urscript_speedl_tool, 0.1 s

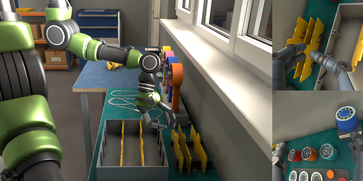R 129 393 259, 77 55 33, 8 43 -90, 126, tips 0 -75 146, 12 74 147, -12 74 147. L 101 467 741, 49 80 -34, -87 44 -21, 8, tips 0 -7 137, 12 -31 147, -12 -32 146. Base. Camera 592, 0 40 92, 100 -1 0

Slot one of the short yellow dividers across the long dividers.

speedl(in_tool([0.000, 0.000, 0.000, 0.00, 0.00, 0.00]), a=5) # right
rq_move(0) # right
set_thumb([0.000, 0.000, 0.000]) # right
set_index([0.000, 0.000, 0.000]) # right
set_middle([0.000, 0.000, 0.000]) # right
speedl(in_tool([-0.031, -0.046, 0.057, 0.00, 0.00, 0.00]), a=5) # left
rq_move(239) # left
set_thumb([0.000, 0.000, 0.000]) # left
set_index([0.000, 0.000, 0.000]) # left
set_middle([0.000, 0.000, 0.000]) # left
set_base([0.000, 0.000, 0.00])
